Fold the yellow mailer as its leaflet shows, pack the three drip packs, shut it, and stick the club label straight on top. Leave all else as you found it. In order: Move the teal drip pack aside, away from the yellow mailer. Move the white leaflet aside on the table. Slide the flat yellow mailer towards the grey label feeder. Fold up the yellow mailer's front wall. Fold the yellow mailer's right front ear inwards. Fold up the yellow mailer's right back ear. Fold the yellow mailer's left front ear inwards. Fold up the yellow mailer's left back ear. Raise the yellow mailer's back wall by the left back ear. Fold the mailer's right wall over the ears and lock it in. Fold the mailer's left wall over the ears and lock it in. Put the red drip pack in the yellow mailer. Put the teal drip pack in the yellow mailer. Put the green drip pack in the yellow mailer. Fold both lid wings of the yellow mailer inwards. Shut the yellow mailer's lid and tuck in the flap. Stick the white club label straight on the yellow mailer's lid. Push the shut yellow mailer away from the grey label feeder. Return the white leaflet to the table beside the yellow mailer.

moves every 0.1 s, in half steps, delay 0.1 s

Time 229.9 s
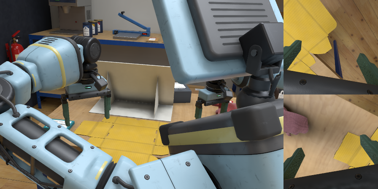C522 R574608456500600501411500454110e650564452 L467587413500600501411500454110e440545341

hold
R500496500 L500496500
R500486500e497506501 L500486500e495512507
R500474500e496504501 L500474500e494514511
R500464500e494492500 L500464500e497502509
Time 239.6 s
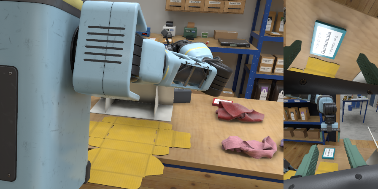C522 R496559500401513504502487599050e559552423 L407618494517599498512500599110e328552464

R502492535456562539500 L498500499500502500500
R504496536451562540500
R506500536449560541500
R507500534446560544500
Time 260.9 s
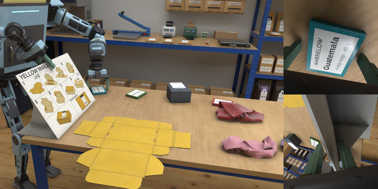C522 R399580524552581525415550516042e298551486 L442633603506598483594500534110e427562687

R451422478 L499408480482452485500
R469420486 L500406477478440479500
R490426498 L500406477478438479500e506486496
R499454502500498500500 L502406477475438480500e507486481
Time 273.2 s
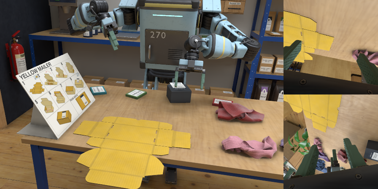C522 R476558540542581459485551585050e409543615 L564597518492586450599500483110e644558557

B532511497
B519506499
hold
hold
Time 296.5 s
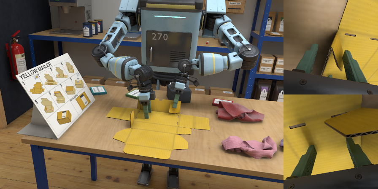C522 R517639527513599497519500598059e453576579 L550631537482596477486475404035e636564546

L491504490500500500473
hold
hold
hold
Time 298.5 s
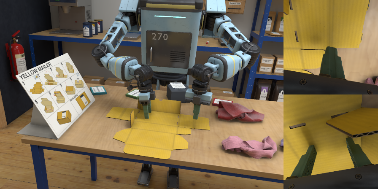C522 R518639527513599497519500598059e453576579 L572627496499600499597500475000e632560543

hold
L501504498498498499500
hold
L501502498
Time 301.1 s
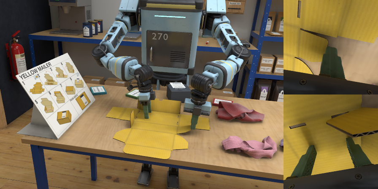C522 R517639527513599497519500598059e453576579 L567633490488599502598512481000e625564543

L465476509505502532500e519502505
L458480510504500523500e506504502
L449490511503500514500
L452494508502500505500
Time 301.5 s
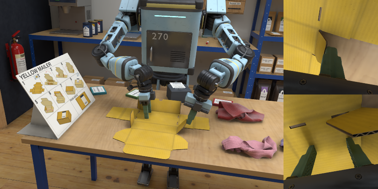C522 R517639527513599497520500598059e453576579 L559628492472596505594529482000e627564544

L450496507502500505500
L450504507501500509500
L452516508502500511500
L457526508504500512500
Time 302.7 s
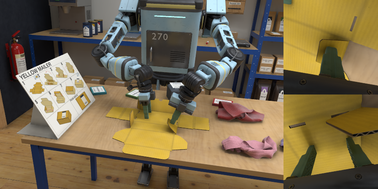C522 R517639526513599497520500598060e453576579 L546627494474596505594527481000e618564542

L528460493491530473540
L514486497492558486540
L509498499494572494540
L507498498493574495540
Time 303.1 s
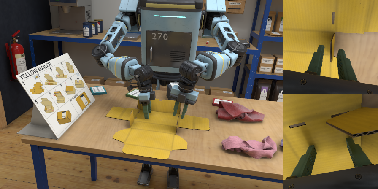C522 R517639526514599497520500598060e453576579 L550621493488599504587513453033e617559540

L508500496493576495540
L508498496495576496540
L508498496495574496540e498484493
L508500496492574497500
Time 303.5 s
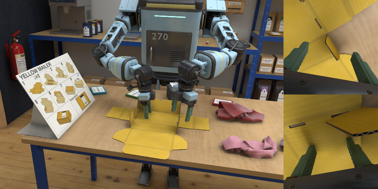C522 R517639526513599497520500598060e453576579 L552621493495600505543506410098e615556538

L508500496492574497500
L506500496493572495500
L500516500495562496500
L494528504496546499500
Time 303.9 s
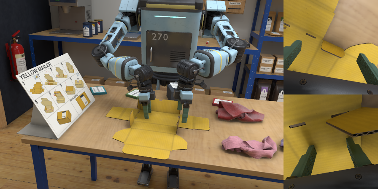C522 R517639526513599497520500598060e453576579 L553621493499600501492501400109e615555538

L497524503498526499500
hold
hold
hold
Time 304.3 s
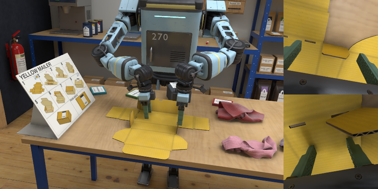C522 R517639526513599497520500598060e453576579 L553624494500600500480500402109e615556538

L493524502
L490540505
L495528515503502497500e490506503
L503498522508502496500
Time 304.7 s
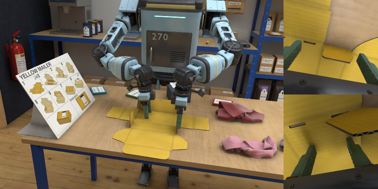C522 R517639526514599497520500598060e453576579 L552629495500600501480501402109e613558539

L506474525518500496500
L508460531527498495500
L508456537530500494500
L509466546525502494500
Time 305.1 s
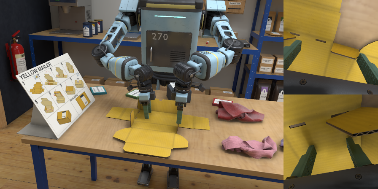C522 R518639526514599497519500598060e453576579 L553622500503599514481514403110e612555538

L511484553511502498500
L513498558497500501500
L514516554478500503500
L513530545468500505500
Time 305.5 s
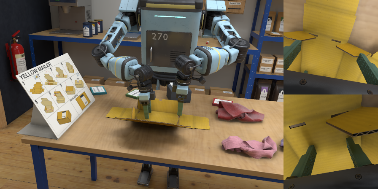C522 R518639527514599497519500598060e453576579 L555618511502600509480509402110e623555539

L508532531479500505500e541510511
L505530517497500501474
L503530510
L503534510510498497460
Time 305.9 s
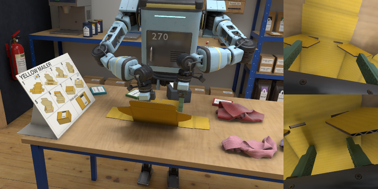C522 R518639527514599497519500598060e453576579 L556620514499600496480496402100e628555540

L504538508511498498466
L505540504510498497460
L506538502510498497472
hold
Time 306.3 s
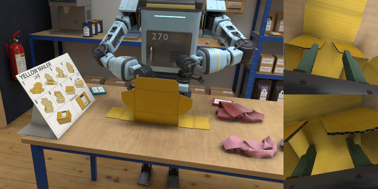C522 R518639527514599497519500598060e453576579 L555622515499600499481499402034e628557540

hold
hold
hold
R499478504502500501470
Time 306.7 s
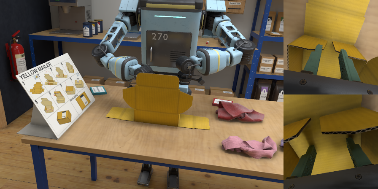C522 R518639527514599497519500598060e453576579 L555623516499600500481500402034e628557540

R495438509502504501460
R480410508503520499460
R463416514506540500463
R443440517509558503500
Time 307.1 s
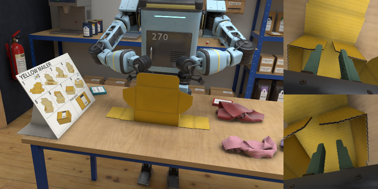C522 R513623529513599497533499594008e446572579 L555623516499600500481500402034e628557540

R430462517511568504500
R421486514511572504500
R413500511511574506500
R409516511508574507500
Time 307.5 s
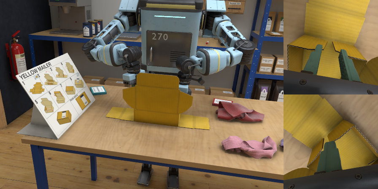C522 R496618533508600498577495564000e436571587 L555623515499600500481500402034e628557540

R410528514506572506500
R405534514507572505500
R405536514505572504500e460498551
R405538514504574506500
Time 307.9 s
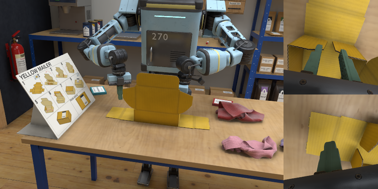C522 R476624536503600499599497515000e427572598 L555623515499600500481500402034e628557540

R412536513504568506500
R446524508503542503500
R480510501
hold
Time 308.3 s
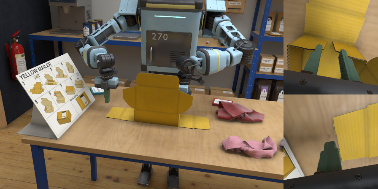C522 R464629539500600500598500482000e423572604 L555623515499600500481500402034e628557540

R501502496502500501500
hold
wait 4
R499504496
hold
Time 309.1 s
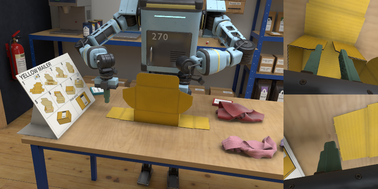C522 R464629539500600500598500482000e424572604 L555623515499600500481500402034e628557540

hold
R501502496
hold
L503522497501496498500
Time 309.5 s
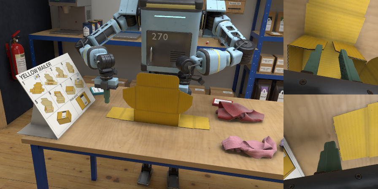C522 R464629538500600500598500482000e424572604 L555623515499600500481500402034e628557540

L503524497498492499500
L503524497498490499485
hold
L503520497
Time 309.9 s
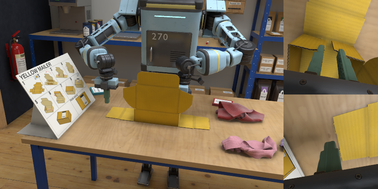C522 R464629538500600500598500482000e424572604 L555624515499600498486498401017e628557541

hold
hold
hold
R494536483500498500500
R490566469
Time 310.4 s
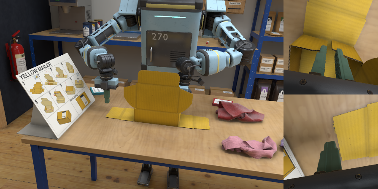C522 R464629538500600500598500482000e425573603 L555624515500600498486498401018e628557541

R497566478
R505546491
R517524495
R525514494
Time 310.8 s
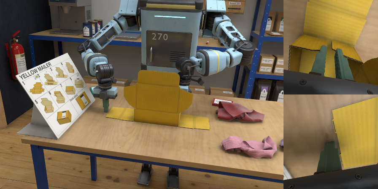C522 R463640534500600500598500483000e428576601 L555624515500600498486498401018e628557541

R527510495
R521508495
R513504498
R511498498
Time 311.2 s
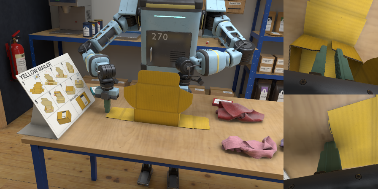C522 R465640534499600501598502482000e429577600 L555624515500600499486498401017e628557540

R511492498
R510484497499500496500
R510476497498500489500
R512470496495498479500
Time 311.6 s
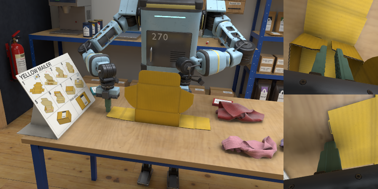C522 R466638533500600500598500482000e429576601 L555624515500600498487498401018e628557540

R518466496494498470500
R525464494491500465500
R537466492488502464500
R548470492483502470500
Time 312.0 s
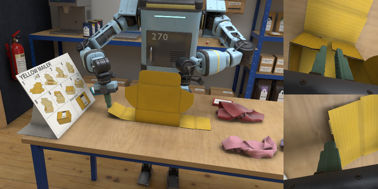C522 R468632533518598496597481483000e426575604 L555624515500600498487498401017e628557541

R557476491481504487500e497504514
R559482490480506501500
R552480491476506513500
R541476494475508516520
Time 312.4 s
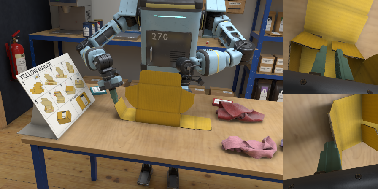C522 R480626531527594480594470484000e425576607 L555624515499600498487498401018e628557541

R539472493471510509500
R543478492468508499540
R551490489469508491528
R556500486471510485533
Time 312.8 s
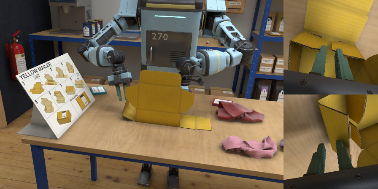C522 R489620529521588458594470484036e427580610 L555624515499600498486498401018e628557541

R562506482474510484500
R564512481476508489500
R556514482483506505496
R542514485491504520490
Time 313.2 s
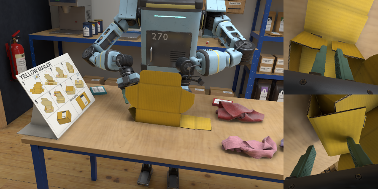C522 R502621526524576440590459484062e436589612 L555624515499600498486498401018e628557541

R524518487495504532500
R509526488498502540500
R499530491502500541500
R495538492507500539496e532502465
